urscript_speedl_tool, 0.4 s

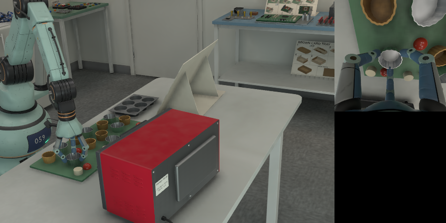R -372 734 1337, 0 100 -1, 79 0 62, 50, tips 0 -33 146, 29 16 146, -28 16 146. Base. Camera 1520, -2 40 92, 100 5 0

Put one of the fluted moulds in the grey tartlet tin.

speedl(in_tool([0.005, 0.008, -0.057, 0.00, 0.00, 0.00]), a=5)
rq_move(193)
set_thumb([0.000, 0.000, 0.000])
set_index([0.000, 0.000, 0.000])
set_middle([-0.002, 0.001, 0.002])
set_base([0.000, 0.000, 0.000])
